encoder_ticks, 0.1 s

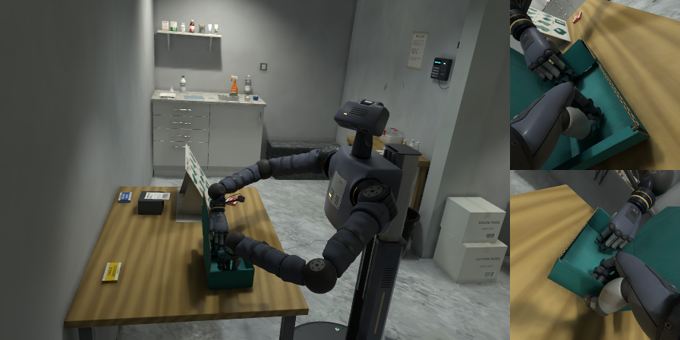R joints 66 34 -77 82 103 -62 -58, 533 -76 38, -1 4 -100, -7 100 4, 27, tips 16 26 124, 21 68 125, 4 69 125, -12 68 121, -28 68 109. L joints 60 39 -76 92 92 -56 -44, 504 83 16, 1 -1 -100, -6 100 -1, 0, tips 12 -42 121, 23 -47 124, 3 -49 124, -13 -51 122, -28 -53 109. Torso joints 649. Base. Camera 653 1284 861, -16 -93 -34, -99 14 8
2794,2437,1173,2978,3222,1343,1392,27,16,26,124,21,68,125,4,69,125,-12,68,121,-28,68,109,2732,2494,1187,3099,3094,1408,1544,0,12,-42,121,23,-47,124,3,-49,124,-13,-51,122,-28,-53,109,649,0,0,2048

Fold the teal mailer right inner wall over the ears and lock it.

2790,2434,1175,2969,3226,1343,1383,11,17,39,121,21,62,123,4,66,124,-12,66,121,-28,68,109,2725,2491,1182,3088,3095,1407,1537,0,12,-43,121,24,-52,126,3,-52,126,-13,-51,122,-28,-53,109,649,0,0,2048
